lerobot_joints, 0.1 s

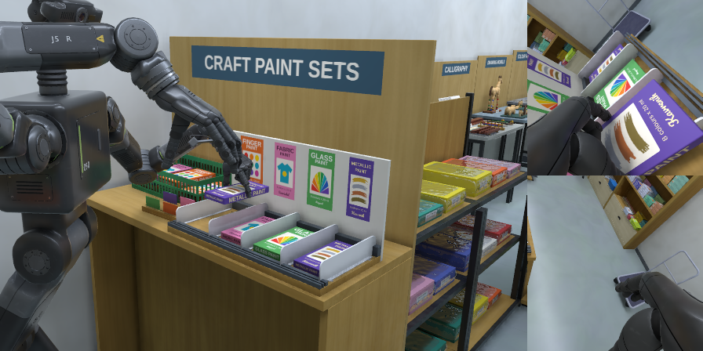R joints 4 122 18 119 106 -61 40, 382 -326 405, 0 0 -100, 100 0 0, 96, tips 15 -12 123, 21 106 124, 4 106 125, -13 107 122, -28 104 102. L joints 7 48 11 120 64 -88 -23, 390 353 153, 7 12 -99, -77 64 2, 62, tips 15 7 125, 15 -95 126, 6 -45 62, -10 -43 56, -23 -42 51. Torso joints 380. Base. Camera 513 -1160 613, -3 96 -26, 100 3 2
{"right_j1.pos": 3.5, "right_j2.pos": 122.0, "right_j3.pos": 18.1, "right_j4.pos": 119.3, "right_j5.pos": 105.6, "right_j6.pos": -61.1, "right_j7.pos": 39.7, "right_grip.pos": 100, "right_thumb_x.pos": 15.0, "right_thumb_y.pos": -12.0, "right_thumb_z.pos": 123.1, "right_index_x.pos": 21.1, "right_index_y.pos": 105.7, "right_index_z.pos": 124.2, "right_middle_x.pos": 4.0, "right_middle_y.pos": 106.3, "right_middle_z.pos": 125.3, "right_ring_x.pos": -12.5, "right_ring_y.pos": 106.7, "right_ring_z.pos": 121.6, "right_little_x.pos": -28.1, "right_little_y.pos": 104.4, "right_little_z.pos": 102.2, "left_j1.pos": 7.0, "left_j2.pos": 48.3, "left_j3.pos": 11.4, "left_j4.pos": 119.7, "left_j5.pos": 64.4, "left_j6.pos": -87.8, "left_j7.pos": -22.7, "left_grip.pos": 64, "left_thumb_x.pos": 14.6, "left_thumb_y.pos": 6.6, "left_thumb_z.pos": 124.6, "left_index_x.pos": 14.9, "left_index_y.pos": -95.4, "left_index_z.pos": 125.7, "left_middle_x.pos": 6.2, "left_middle_y.pos": -44.9, "left_middle_z.pos": 62.4, "left_ring_x.pos": -10.5, "left_ring_y.pos": -43.4, "left_ring_z.pos": 55.5, "left_little_x.pos": -22.5, "left_little_y.pos": -42.0, "left_little_z.pos": 51.2, "t1.pos": 380.3, "forward.pos": 0.0, "left.pos": 0.0, "turn_left.pos": 0.0}

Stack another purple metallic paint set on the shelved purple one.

{"right_j1.pos": 3.6, "right_j2.pos": 122.0, "right_j3.pos": 18.1, "right_j4.pos": 119.2, "right_j5.pos": 105.7, "right_j6.pos": -61.1, "right_j7.pos": 39.6, "right_grip.pos": 100, "right_thumb_x.pos": 14.9, "right_thumb_y.pos": -12.0, "right_thumb_z.pos": 123.1, "right_index_x.pos": 21.1, "right_index_y.pos": 105.6, "right_index_z.pos": 124.3, "right_middle_x.pos": 3.9, "right_middle_y.pos": 106.3, "right_middle_z.pos": 125.3, "right_ring_x.pos": -12.6, "right_ring_y.pos": 106.7, "right_ring_z.pos": 121.6, "right_little_x.pos": -28.2, "right_little_y.pos": 104.3, "right_little_z.pos": 102.2, "left_j1.pos": 21.7, "left_j2.pos": 43.4, "left_j3.pos": -3.7, "left_j4.pos": 113.4, "left_j5.pos": 58.2, "left_j6.pos": -87.9, "left_j7.pos": -19.5, "left_grip.pos": 49, "left_thumb_x.pos": 14.9, "left_thumb_y.pos": -8.8, "left_thumb_z.pos": 127.5, "left_index_x.pos": 15.7, "left_index_y.pos": -80.5, "left_index_z.pos": 127.0, "left_middle_x.pos": 6.3, "left_middle_y.pos": -45.0, "left_middle_z.pos": 62.3, "left_ring_x.pos": -10.6, "left_ring_y.pos": -43.7, "left_ring_z.pos": 55.2, "left_little_x.pos": -22.2, "left_little_y.pos": -41.9, "left_little_z.pos": 51.3, "t1.pos": 379.7, "forward.pos": 0.0, "left.pos": 0.0, "turn_left.pos": 0.0}
